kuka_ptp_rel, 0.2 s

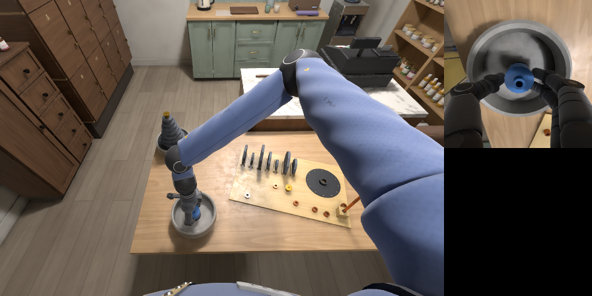R joints 84 1 -124 108 -59 -16 -159, 492 126 866, 0 0 -100, 99 -11 0, 48, tips 0 -35 176, 15 35 178, -15 35 178. Torso joints 920. Base. Head 0 50. Camera 135 -2 1731, 64 0 -77, 0 -100 0

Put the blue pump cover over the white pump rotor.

PTP_REL {A1 -0.32, A2 -0.09, A3 -0.21, A4 -0.37, A5 0.21, A6 -0.17, A7 -0.25}
GRIP(33.6)
